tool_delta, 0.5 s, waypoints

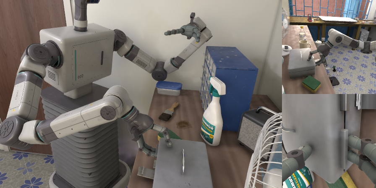R 70 486 610, 65 75 -11, -74 66 13, 48, tips 0 -33 146, 12 32 146, -12 32 146. L 189 168 1006, -48 7 -88, -88 -5 47, 126, tips 0 75 145, 12 -74 147, -12 -74 147. Camera 565, 0 42 91, 100 0 0

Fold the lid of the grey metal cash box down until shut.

R500504503502500500499t500500500i500498500m500498500 L500500500500500500500
